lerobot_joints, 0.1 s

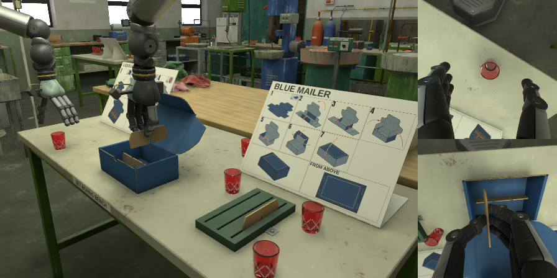R joints 97 26 -110 111 -67 0 85, 456 -68 937, 0 9 -100, 1 100 9, 0, tips 0 -8 145, 23 8 146, 0 7 146, -23 7 146. L joints 100 80 -123 120 -65 -6 61, 374 391 888, 1 -10 -100, -41 91 -9, 126, tips 0 75 145, 23 -74 146, 0 -74 147, -23 -74 146. Torso joints 791. Base. Camera -22 -822 1220, 65 68 -33, 72 -69 -1
{"right_j1.pos": 97.1, "right_j2.pos": 25.5, "right_j3.pos": -110.2, "right_j4.pos": 111.2, "right_j5.pos": -66.7, "right_j6.pos": 0.1, "right_j7.pos": 85.1, "right_grip.pos": 0, "right_thumb_x.pos": 0.0, "right_thumb_y.pos": -8.2, "right_thumb_z.pos": 144.8, "right_index_x.pos": 23.0, "right_index_y.pos": 7.7, "right_index_z.pos": 146.5, "right_middle_x.pos": 0.0, "right_middle_y.pos": 7.5, "right_middle_z.pos": 146.5, "right_ring_x.pos": -23.0, "right_ring_y.pos": 7.4, "right_ring_z.pos": 146.4, "left_j1.pos": 99.9, "left_j2.pos": 80.1, "left_j3.pos": -122.9, "left_j4.pos": 119.6, "left_j5.pos": -65.0, "left_j6.pos": -5.6, "left_j7.pos": 60.7, "left_grip.pos": 100, "left_thumb_x.pos": 0.0, "left_thumb_y.pos": 75.4, "left_thumb_z.pos": 144.9, "left_index_x.pos": 23.0, "left_index_y.pos": -74.2, "left_index_z.pos": 146.0, "left_middle_x.pos": 0.0, "left_middle_y.pos": -73.8, "left_middle_z.pos": 146.7, "left_ring_x.pos": -23.0, "left_ring_y.pos": -73.7, "left_ring_z.pos": 146.5, "t1.pos": 790.9, "forward.pos": 0.0, "left.pos": 0.0, "turn_left.pos": 0.0}

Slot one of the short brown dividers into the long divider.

{"right_j1.pos": 94.6, "right_j2.pos": 17.0, "right_j3.pos": -108.7, "right_j4.pos": 106.9, "right_j5.pos": -66.8, "right_j6.pos": -1.1, "right_j7.pos": 89.4, "right_grip.pos": 0, "right_thumb_x.pos": 0.0, "right_thumb_y.pos": 4.1, "right_thumb_z.pos": 138.5, "right_index_x.pos": 23.0, "right_index_y.pos": 1.6, "right_index_z.pos": 143.8, "right_middle_x.pos": 0.0, "right_middle_y.pos": -0.2, "right_middle_z.pos": 143.5, "right_ring_x.pos": -23.0, "right_ring_y.pos": 0.0, "right_ring_z.pos": 143.4, "left_j1.pos": 100.0, "left_j2.pos": 80.2, "left_j3.pos": -122.9, "left_j4.pos": 119.8, "left_j5.pos": -65.1, "left_j6.pos": -5.6, "left_j7.pos": 60.7, "left_grip.pos": 100, "left_thumb_x.pos": 0.0, "left_thumb_y.pos": 75.3, "left_thumb_z.pos": 144.9, "left_index_x.pos": 23.0, "left_index_y.pos": -74.1, "left_index_z.pos": 146.1, "left_middle_x.pos": 0.0, "left_middle_y.pos": -73.9, "left_middle_z.pos": 147.1, "left_ring_x.pos": -23.0, "left_ring_y.pos": -74.1, "left_ring_z.pos": 147.0, "t1.pos": 790.2, "forward.pos": 0.0, "left.pos": 0.0, "turn_left.pos": 0.0}
